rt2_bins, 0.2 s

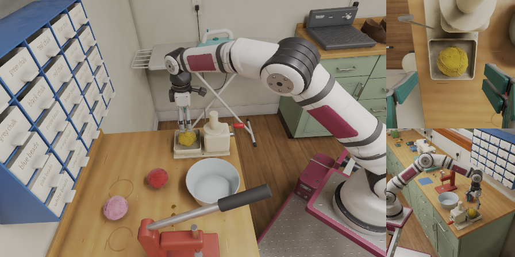R 420 -617 146, -1 0 -100, 71 70 -1, 100. Camera 856 -100 724, -49 -54 -68, -69 72 -7

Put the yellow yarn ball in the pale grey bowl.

0 131 128 99 128 128 129 43
